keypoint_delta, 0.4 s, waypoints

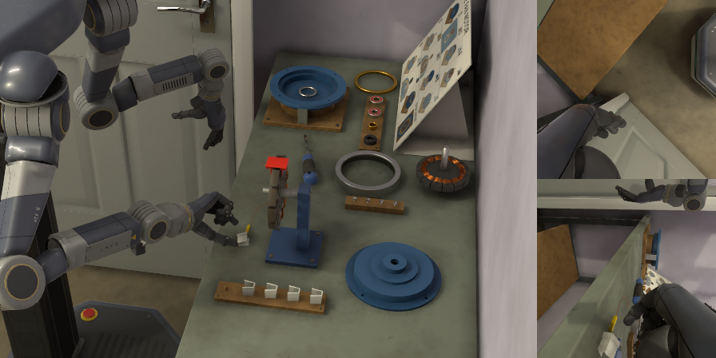R -80 1249 1432, 79 62 4, 2 -8 100, 29, tips 15 16 124, 15 77 125, 7 44 74, -10 40 66, -21 39 59. L -204 1340 1936, -67 68 31, -68 -73 12, 96, tips 15 12 123, 21 -106 124, 4 -106 125, -12 -107 122, -28 -104 102. Base. Camera 2082, 0 61 79, 100 0 0

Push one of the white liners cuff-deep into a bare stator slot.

R505511500501497518501500482t500514500i500488500m500500500r500500500l500500500 L499499500501503501503501498 B500500500
